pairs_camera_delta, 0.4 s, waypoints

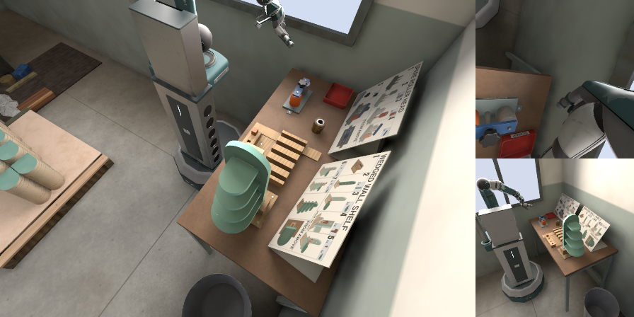R 235 -508 1048, 64 74 23, 11 -38 92, 71, tips 16 -12 123, 16 104 124, 6 44 74. Base. Camera 900, -2 -49 -87

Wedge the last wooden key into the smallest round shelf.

position x=-17 y=+38 z=-8 rotation rx=+5.1 ry=+5.5 rz=+11.8 grip=-31 thumb thumb_x=+0 thumb_y=+23 thumb_z=+1 index index_x=+0 index_y=-23 index_z=+1 middle middle_x=+0 middle_y=+0 middle_z=+0
